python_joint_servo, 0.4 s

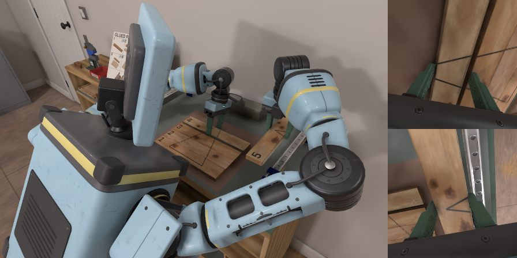R joints 160 43 -101 89 114 -102 44, 541 -261 140, 1 0 -100, 4 -100 0, 50. L joints 139 4 -89 67 -64 103 -22, 519 -16 41, -29 -1 -96, -96 -3 29, 57. Torso joints 244. Base. Camera -39 -480 612, 55 57 -61, 68 -73 -6
right.servo_j([2.792, 0.751, -1.759, 1.555, 1.986, -1.784, 0.767])
right.gripper.move(0.050)
left.servo_j([2.423, 0.074, -1.553, 1.173, -1.110, 1.795, -0.386])
left.gripper.move(0.057)
torso.move(0.244)
base.move(0.000, 0.000, 0.000)

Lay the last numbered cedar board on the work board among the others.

right.gripper.move(0.040)
left.servo_j([2.423, 0.094, -1.547, 1.234, -1.103, 1.781, -0.344])
